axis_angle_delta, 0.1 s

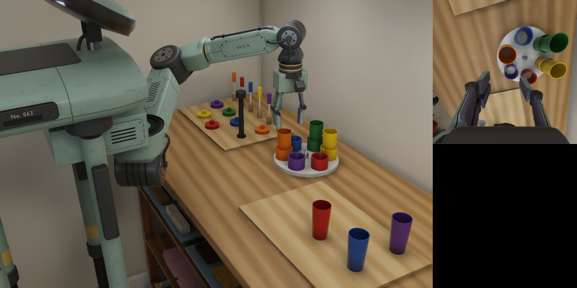R 687 54 165, 0 0 -100, 97 -22 0, 58. Base. Camera -38 -1025 747, 37 81 -45, 90 -43 -3

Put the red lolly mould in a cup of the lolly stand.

position: -2.0 -5.5 0.5; rotation: 0.00 0.00 -1.00 3.4
base: 0.0 0.0 0.0
